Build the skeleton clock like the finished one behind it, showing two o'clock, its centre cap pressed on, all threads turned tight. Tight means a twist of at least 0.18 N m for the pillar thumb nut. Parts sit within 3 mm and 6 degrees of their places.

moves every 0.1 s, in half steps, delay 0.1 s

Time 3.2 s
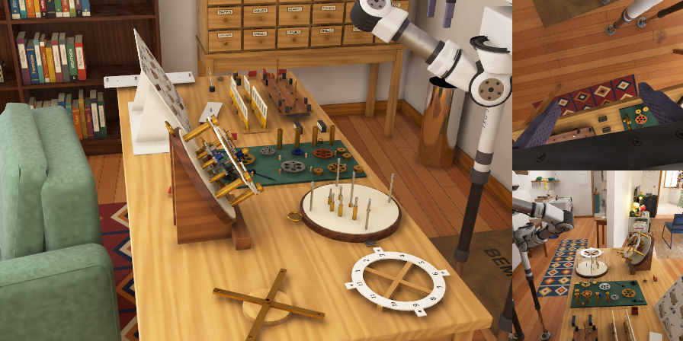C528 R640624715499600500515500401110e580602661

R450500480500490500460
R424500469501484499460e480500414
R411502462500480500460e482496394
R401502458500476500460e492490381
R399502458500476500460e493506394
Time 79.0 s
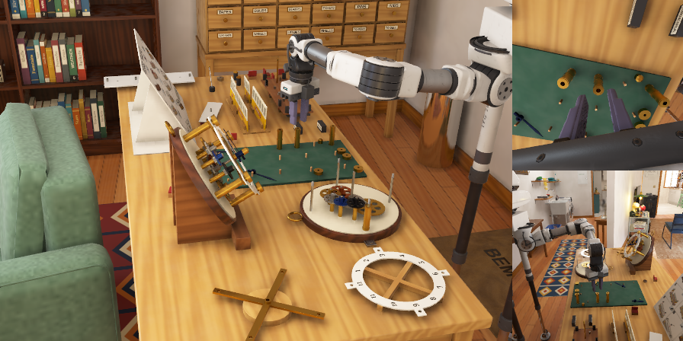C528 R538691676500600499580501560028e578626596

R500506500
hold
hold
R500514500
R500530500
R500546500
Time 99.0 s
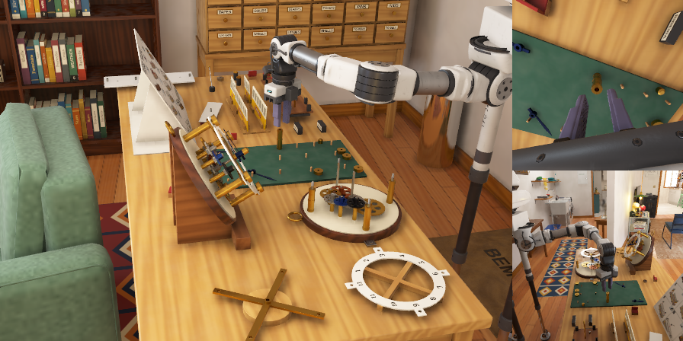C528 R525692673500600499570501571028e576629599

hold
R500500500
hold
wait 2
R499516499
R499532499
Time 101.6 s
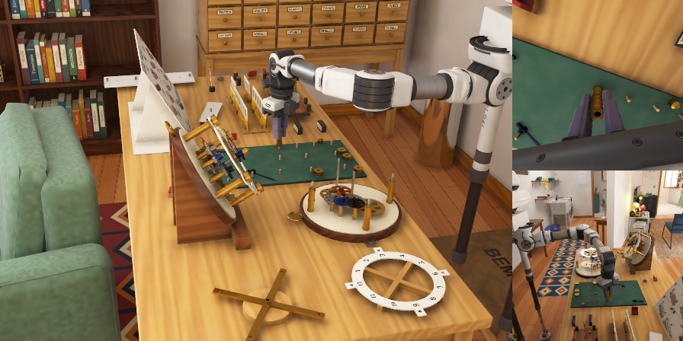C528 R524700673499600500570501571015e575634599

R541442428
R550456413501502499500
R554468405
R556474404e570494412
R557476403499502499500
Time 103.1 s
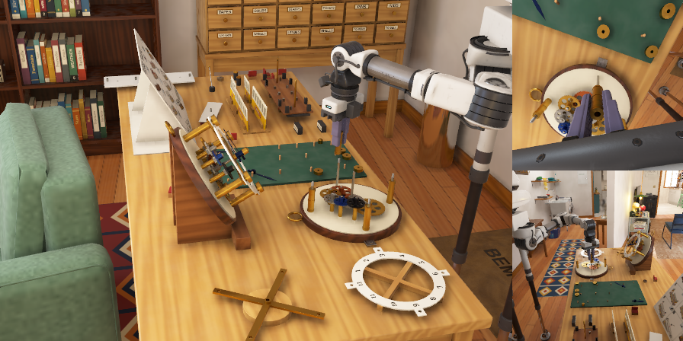C528 R561678612499600500572501569015e629625552

R501504499
hold
hold
R499502499
R499504499
R500506500
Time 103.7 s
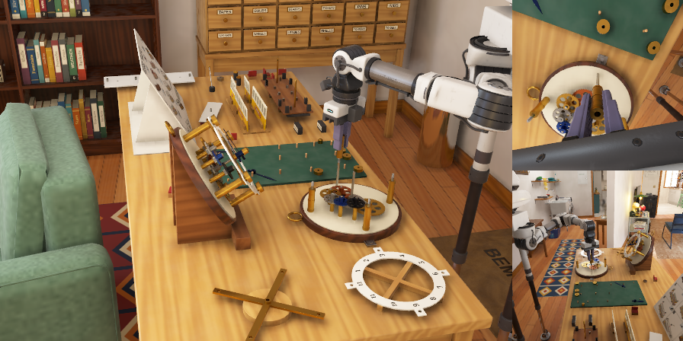C528 R561679611499600500572501569015e629625552

R500510500
R500516500
R500520500
R501522501
R500522500
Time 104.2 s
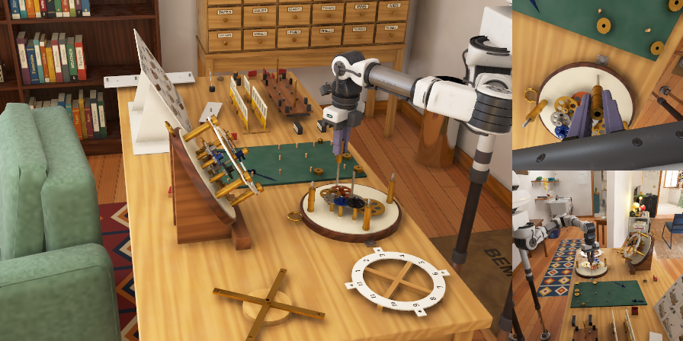C528 R561683611499600500572501569015e629626552

R500514500
hold
hold
R500500500
R500504500
R500522500500500497500
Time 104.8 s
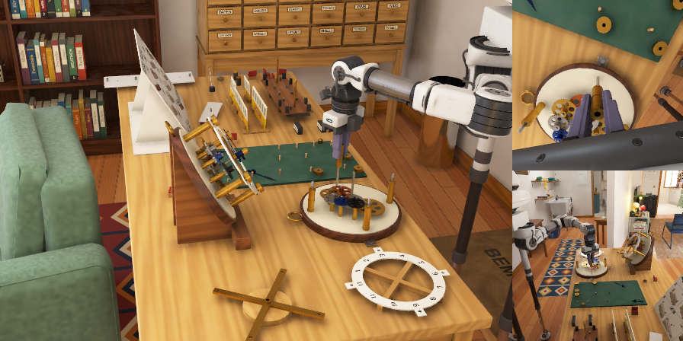C528 R561686611499600500572501569015e629628552

R500542500
R500558500500500500500
R500562500
R500550500
R501534501
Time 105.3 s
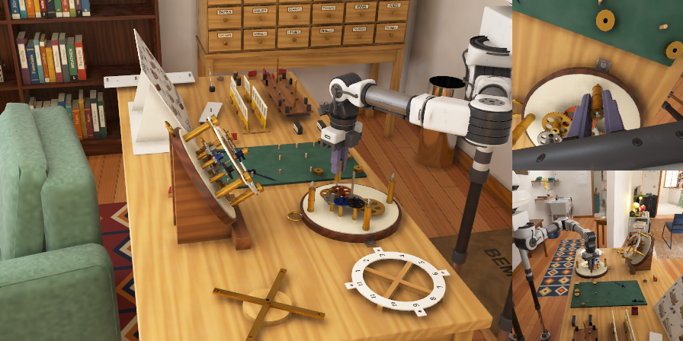C528 R561698611500600500572500569015e628633551

R501518501
hold
hold
R500502500500500500513
hold
hold
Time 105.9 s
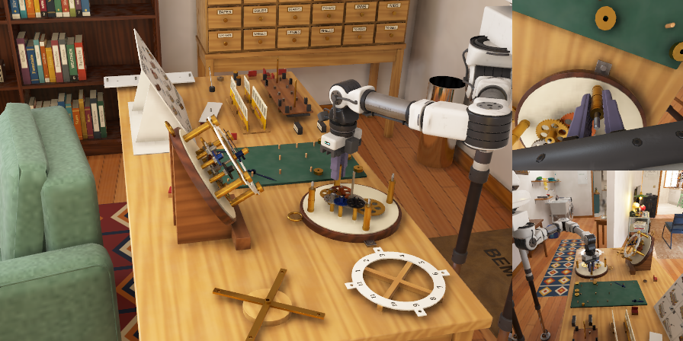C528 R561701612500600500572500569015e628635551

hold
hold
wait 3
R499476499e499498501
R499452499e501484501
R500430500
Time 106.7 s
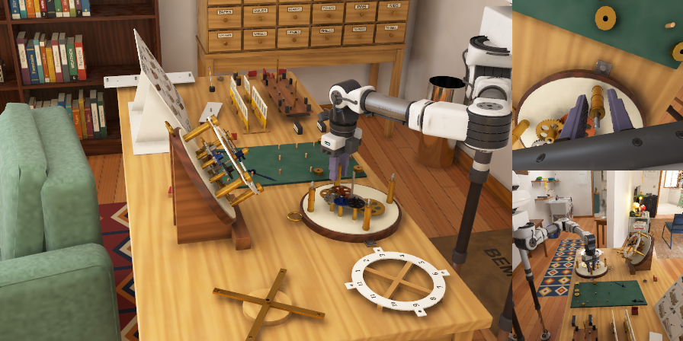C528 R561700612500600500572500569028e628635551

R501422501
R500428500
R500446500
R500472500
R500490500
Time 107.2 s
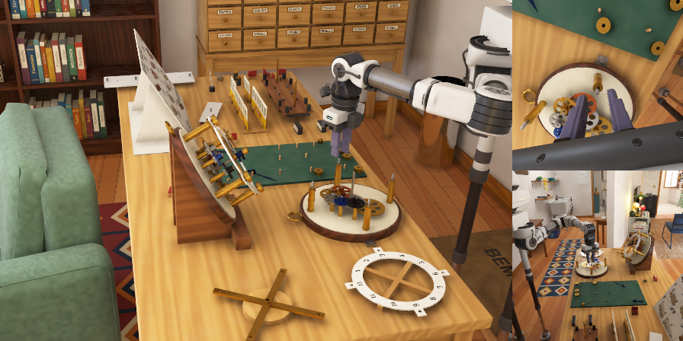C528 R561683612499600500572501569028e629627552

hold
hold
hold
B502505500
B505512500
B509521500
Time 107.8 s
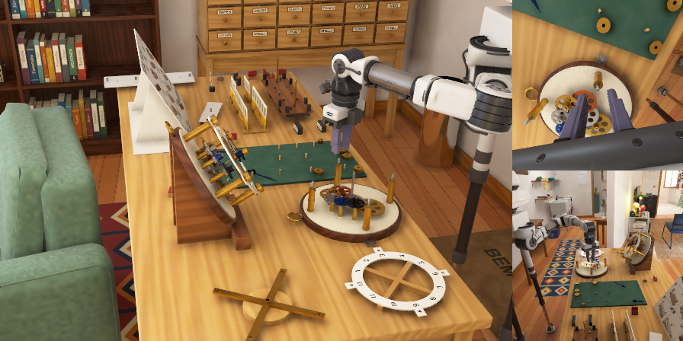C528 R561681610499600500572501569028e628626550

B513528500
B516534500
B517538501
B517540501
B517539501
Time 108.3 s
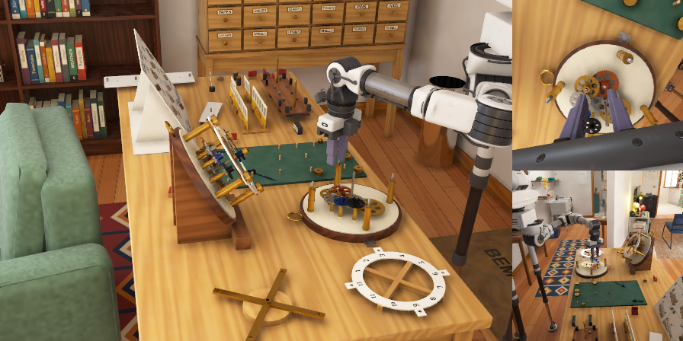C528 R556681591500600500572500569028e623626531

R500500500 B516535500
B513529500
B510523500
B506515500
hold
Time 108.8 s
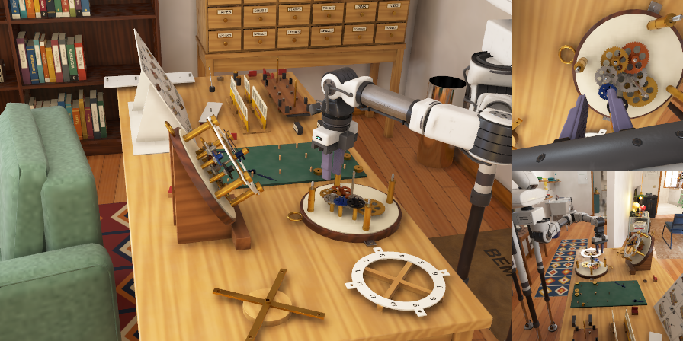C528 R552681576500600500572500569028e620626518

hold
hold
hold
hold
hold
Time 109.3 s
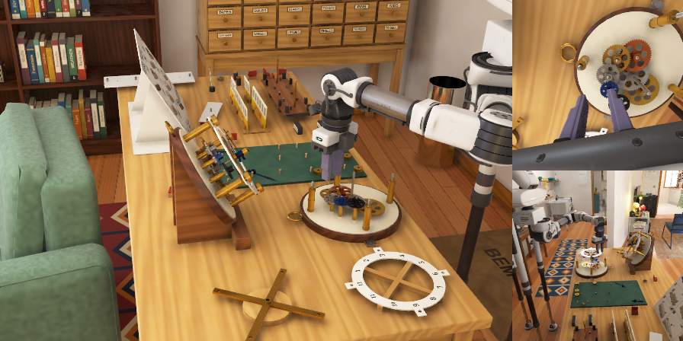C528 R552681576500600500572500569028e619626516

hold
R494498480500502500497
R488498458500504500500
R481506430500506500500
R475514413500508500500
R471522400500510500500
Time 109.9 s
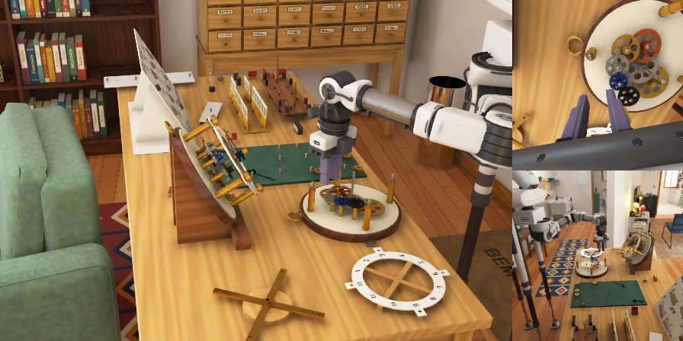C528 R549682566500600500574500567025e624628514

R468524397500510500500
R464524396499510501500
R461524396499510501500
R458524399499510501500
R455524399500510500500
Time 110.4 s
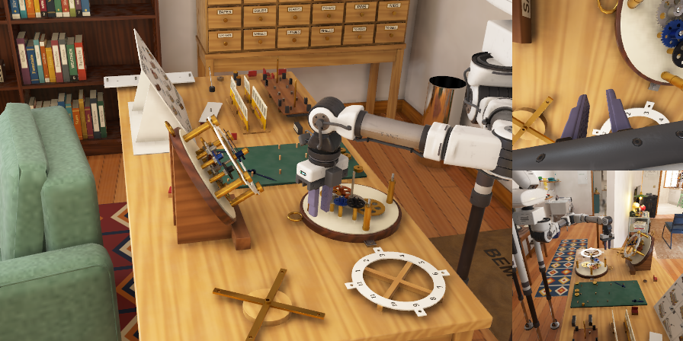C528 R542687542500600500580500561025e627632513

R451526403500512500500
R448524404497512500500
R444524405497510500500
R441524408499510501500
R440524412499510501500
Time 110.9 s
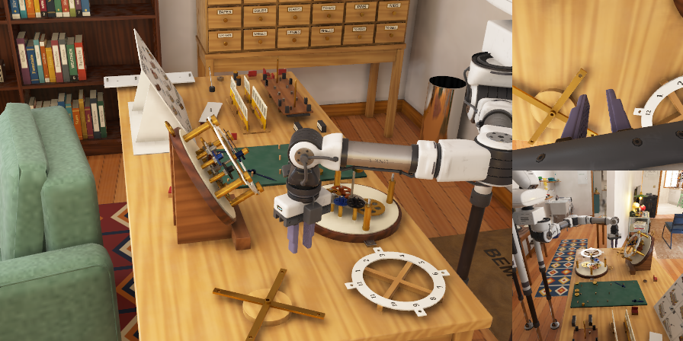C528 R530694516501600501585499553025e619636515

R443522418499510501500
R449520429499508501500
R459520444499506501500
R472522465499504501500
R483520483
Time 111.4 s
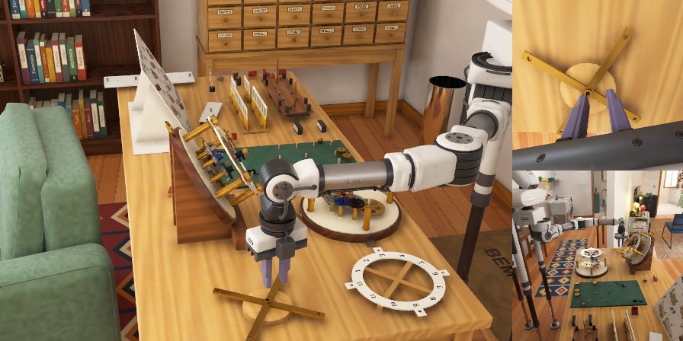C528 R516700495501600501589499546025e601641523

R491512495
hold
hold
R500500500
R500504500
R499516501
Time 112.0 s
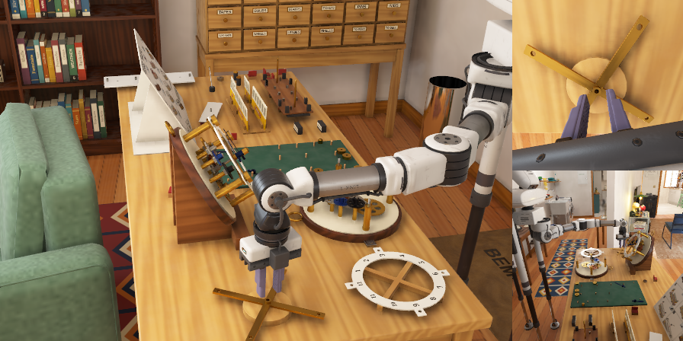C528 R515703494500600501589500545025e599642524

R499528501
R499532501
R500526500
R500514500
R500506500
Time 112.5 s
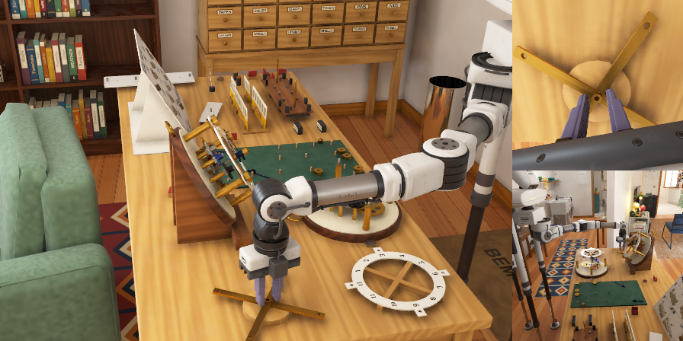C528 R515709494500600501589500545025e599645525

hold
R499502501500502500475
hold
hold
hold
hold
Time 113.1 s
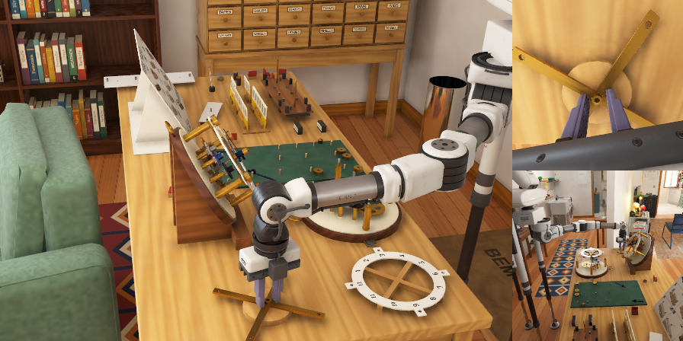C528 R515709494500600501590500545018e599645525

hold
hold
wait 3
R501480501
R506456506500498500500
R519432524499494501500
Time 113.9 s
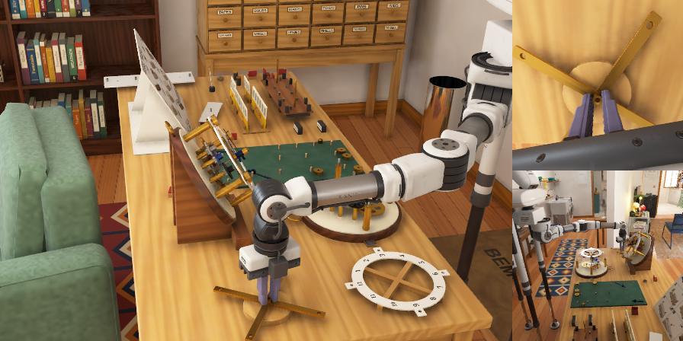C528 R515706495500600501589500545013e600643524

R535426544500488500500
R554438565500486500500
R563456579501484499500
R568468588501484499500e576488470
R569474590501484499500e566490477
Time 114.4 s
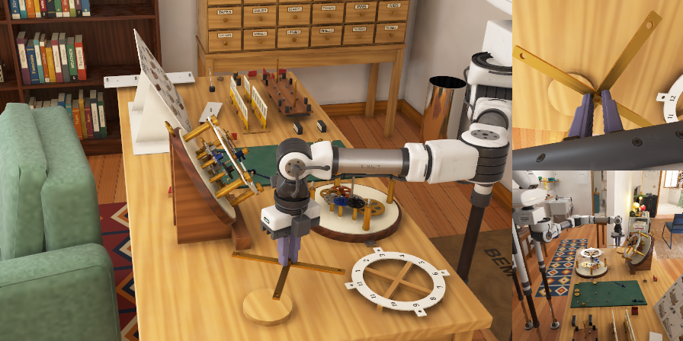C528 R526693509500600500584500554013e614636517

R567476592501484501500
R566476593501484499500
R563474593501484499500
R560476596501484499500
R559476598503484500500
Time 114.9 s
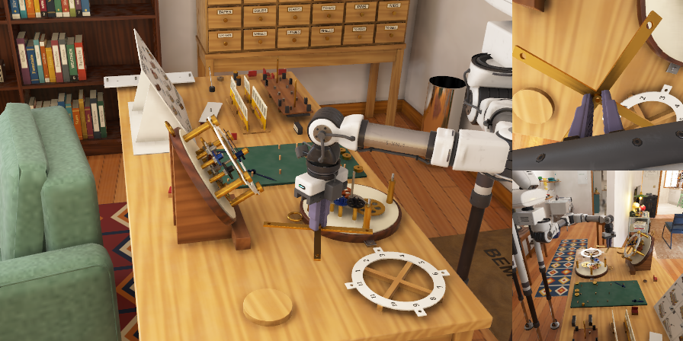C528 R542687533500600499575501566013e629632513

R555476599501484499500
R553476601500484500500
R550476601500484500500
R549474602501484499500e492482503
R545474604501484499500
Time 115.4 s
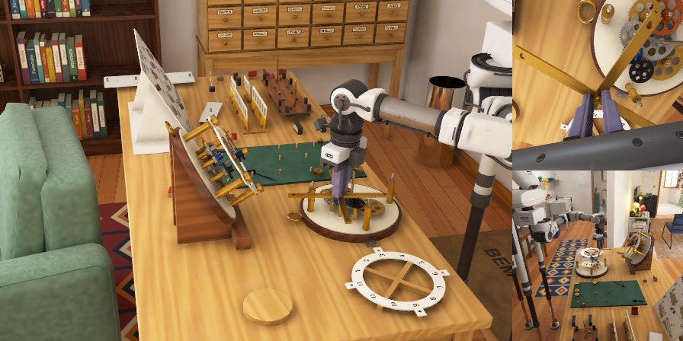C528 R556681558499600499565501576013e634627513

R543478602500484500500
R542484598500486500500
R534492586503488500500
R526502569503490500500
R515514542
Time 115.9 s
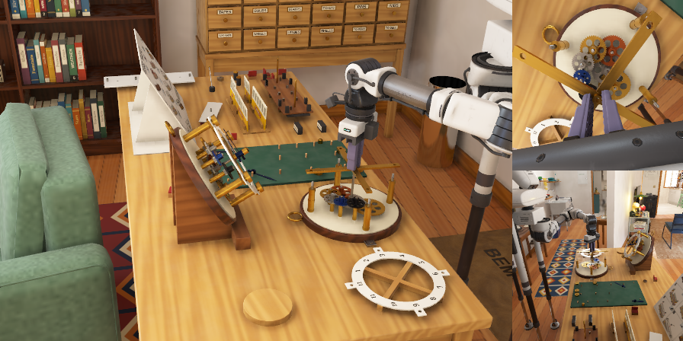C528 R566677582499600499555501583013e627621515

R509522520500498500500
R503514506
hold
hold
R497502500500498500500
R497504500500496500500
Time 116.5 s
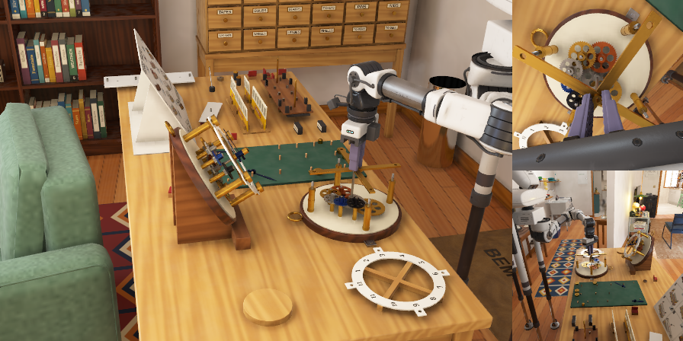C528 R568680586499600499554501584013e624621516

R497506500
R500508500500498500500
R500512500
R500514500
R500514500
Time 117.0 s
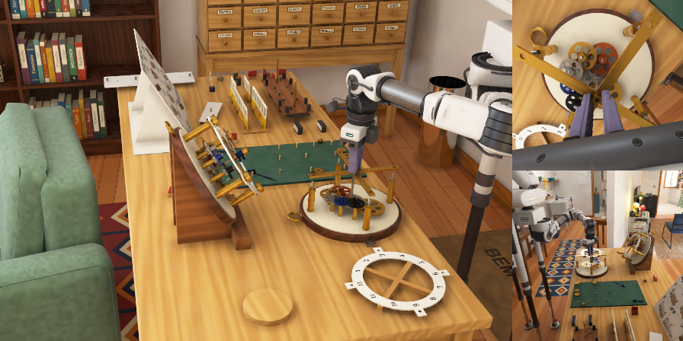C528 R567683586499600499552501586013e623621516

R500514500
R500514500
R500514500
hold
hold
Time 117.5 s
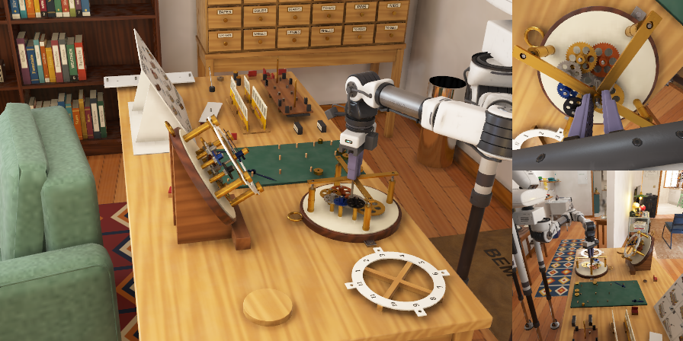C528 R567687586499600499552501585013e622623516

hold
R500508500
R500518500
R500518500
R500514500
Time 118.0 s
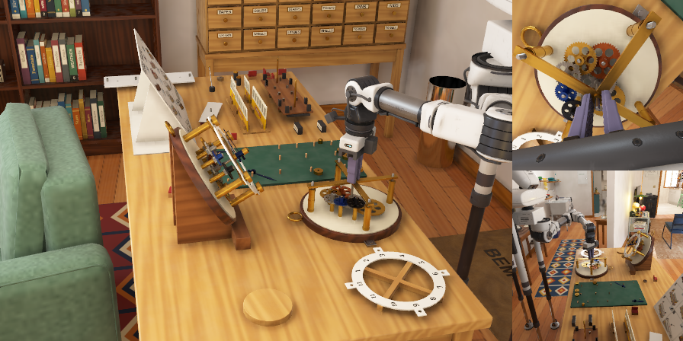C528 R567690586500600499552501585013e622624516

hold
hold
R500502500500500500511
hold
hold
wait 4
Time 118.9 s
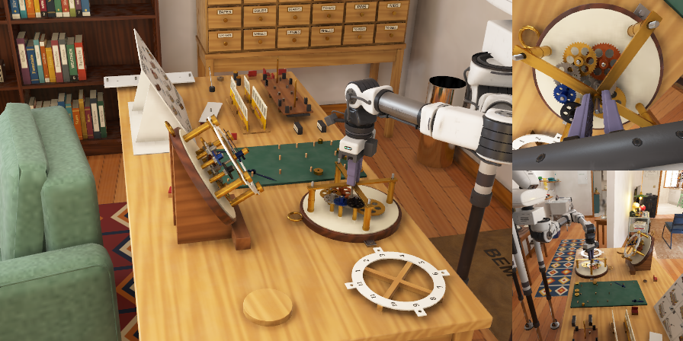C528 R567691586499600499552501585019e622625516

hold
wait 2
R500482500
R501462499500498500531
R505442483500492500500
R509436462500484500500
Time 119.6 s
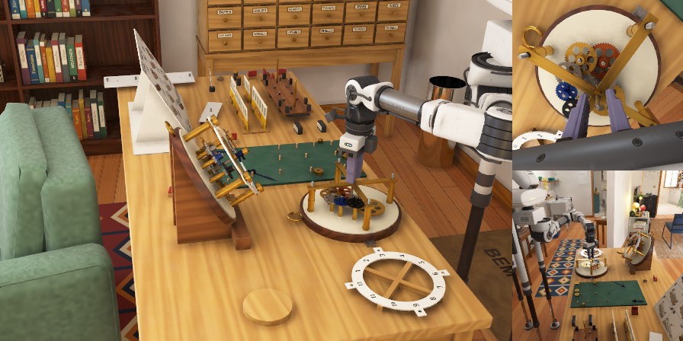C528 R567687586499600499552501586024e623623516

R514452433500472500500
R519476410500462500500
R523496398500456500500
R525504396500456500500e595516491
R523510398500456500500
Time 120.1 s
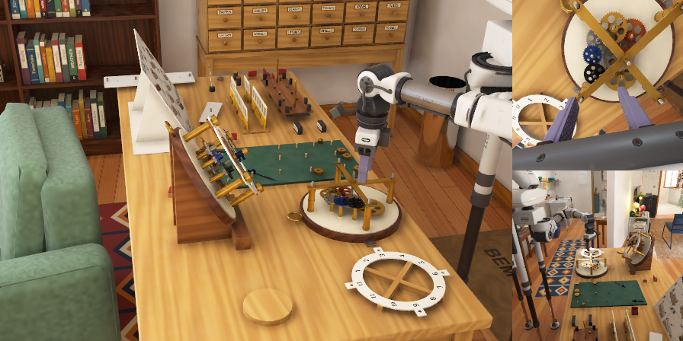C528 R571678568499600499527501596055e642620513

R522516399500456500500
R522530405499456499500
R519548416499458499500
R513568440500466500500
R508580466500476500500
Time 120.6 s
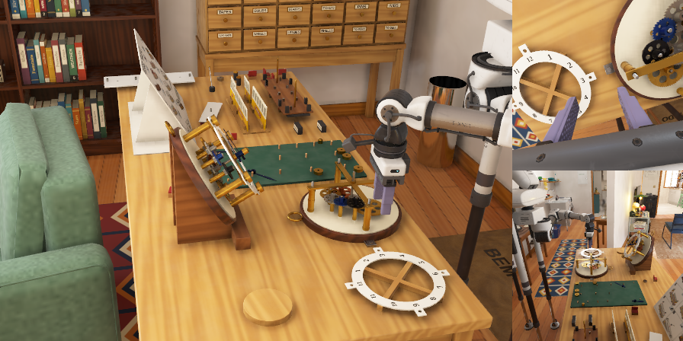C528 R578686542500600500485500599055e663626513

R504578487500488500500
R501566496
R500548500
R500532500
R500516500
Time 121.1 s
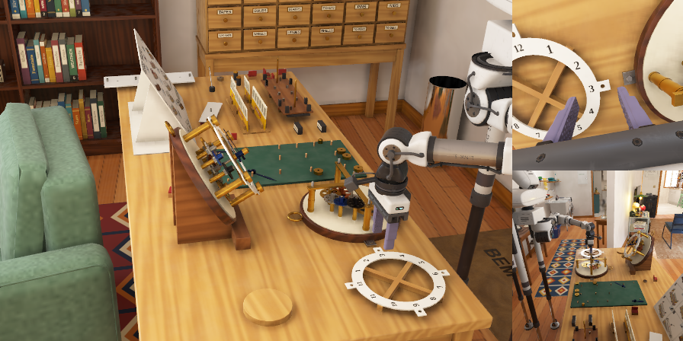C528 R579702539500600500477500597055e664633512

R500506500
hold
hold
R500516500
R500530500
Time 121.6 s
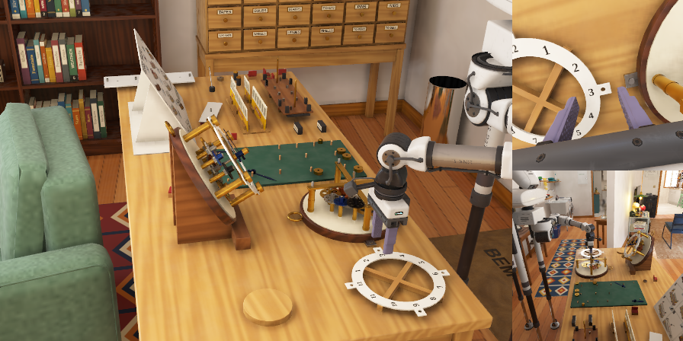C528 R579704539500600500478500597055e664634512

R499536501
R499528501
R500516500
hold
hold
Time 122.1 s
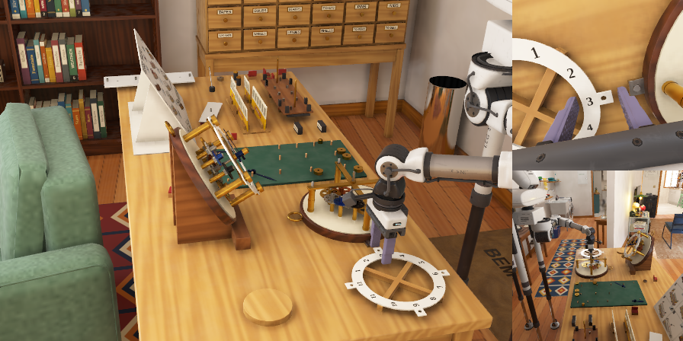C528 R578711539500600500478500597055e663637511

R500500500499498499460
R500500500499498499460
R500500500500500500460
hold
R500500500500500500460
R500500500500500500490
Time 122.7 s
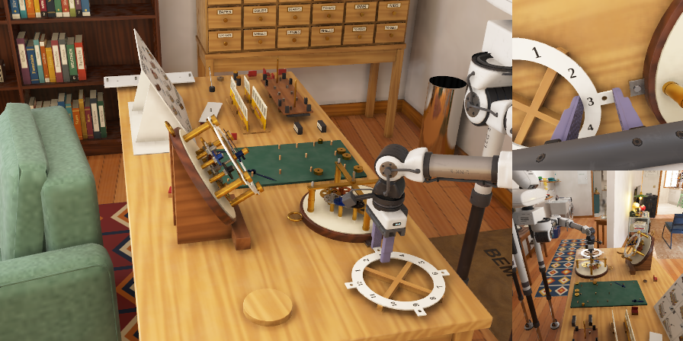C528 R578711539500600499477501597042e662637511

R500500500500500500490
R500500500500500500490
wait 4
R500476500
R500450500
R500418500e507462504
R499400504e503454506
R494396527e487450505
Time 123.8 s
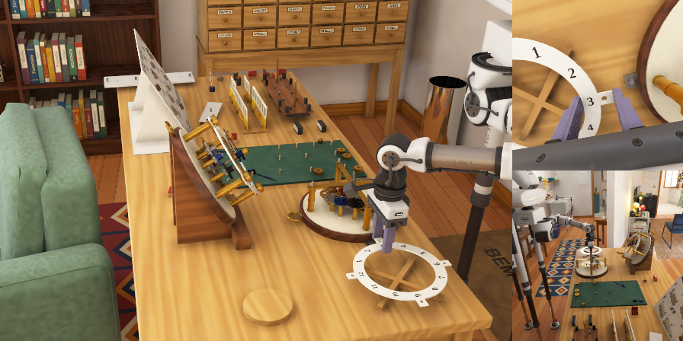C528 R578699540500600500477500597042e664630512

R488406553
R481432581
R477458600
R474478611
R474486614
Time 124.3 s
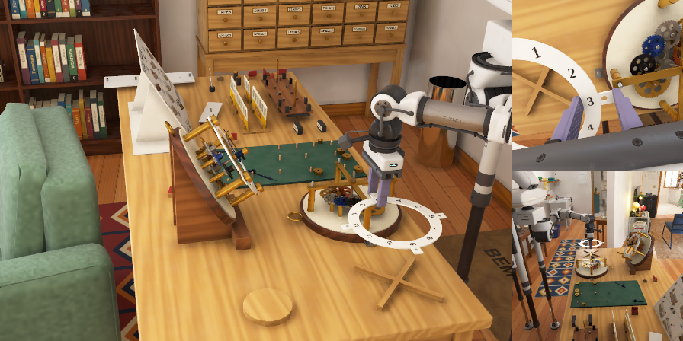C528 R574681557500600500477500597042e649620513

R474490614
R474490614
R474490614
R474490614
R476494609
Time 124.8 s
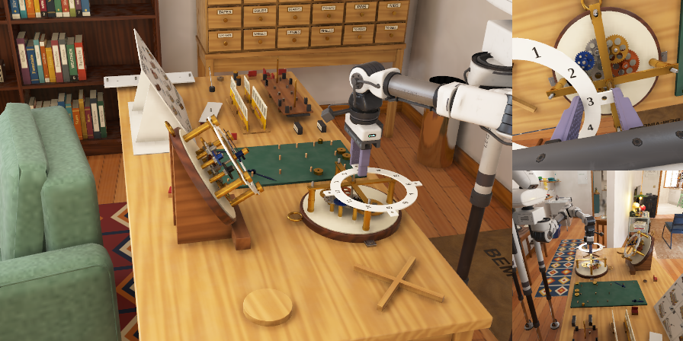C528 R568679584500600500477500597042e627614517

R477502605e392486552
R479516585
R484528563
R492534534499500501500
R499530513
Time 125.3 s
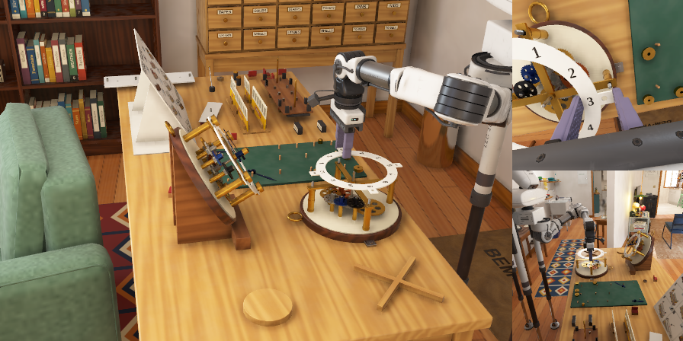C528 R562682608500600500477500597042e603611528

R501516501
R501504499
hold
hold
R499502499
R499508499
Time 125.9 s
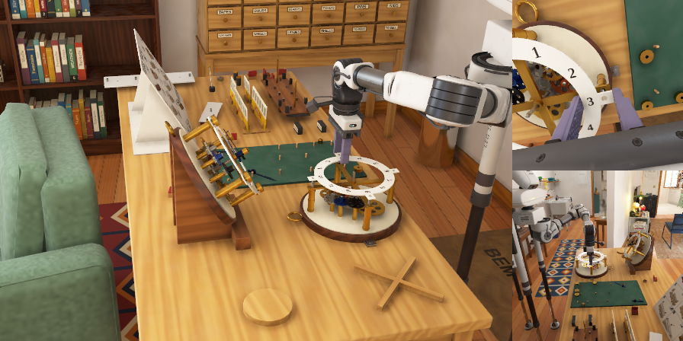C528 R562686610499600500477500597042e600613529

R499510499
R501508499
R501508499
R501510499
R500512500
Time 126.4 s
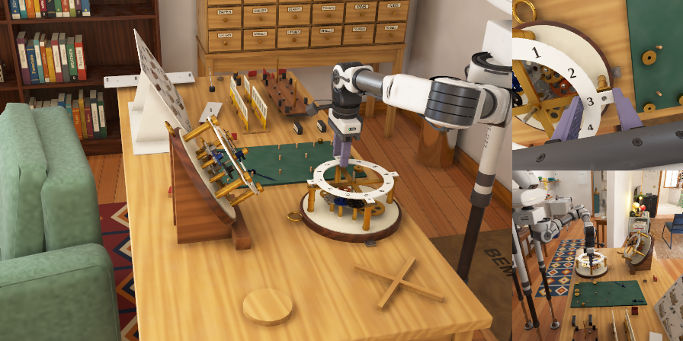C528 R561689609499600500477500597042e600614529

R500512500
hold
R499502499
R500500500
R501500501
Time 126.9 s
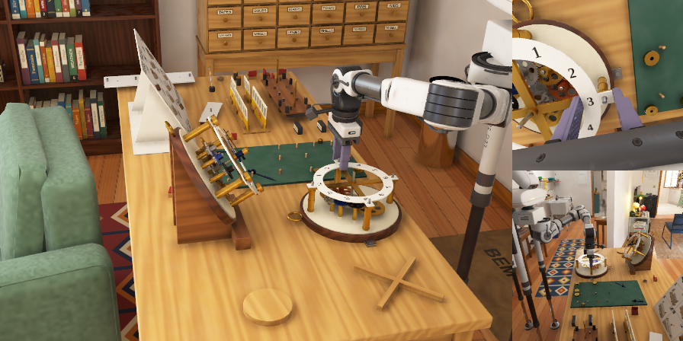C528 R561691609499600500477500597042e599615530

R501500501499500499500
R503500500
R501500499
R500500497
hold
R500500500
R500500500
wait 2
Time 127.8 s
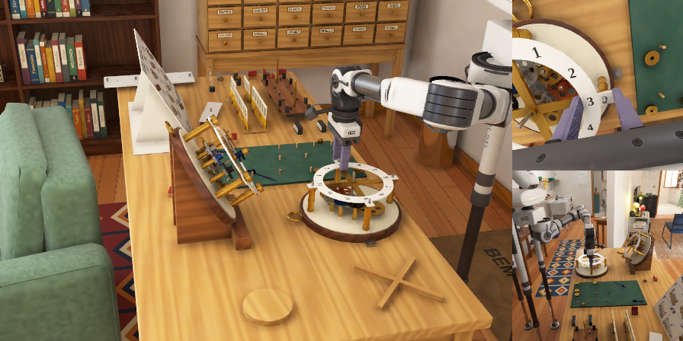C528 R562691609500600500477500597042e599615530

R500502500500500500513
hold
hold
hold
hold
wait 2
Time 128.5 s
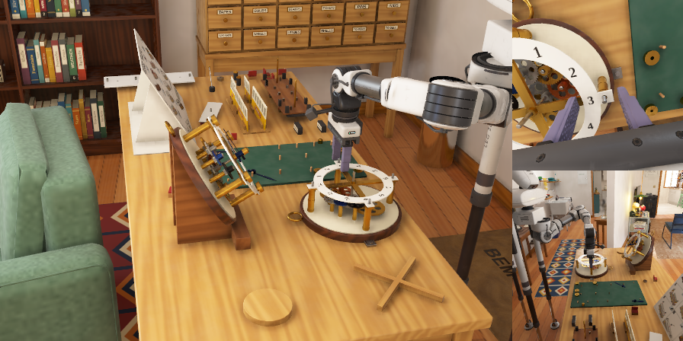C528 R562691609500600500477500597055e599615530

hold
R500480500
R496460507500502500481
R484454537501510501500
R469468570500520500500
R461492593500526500500
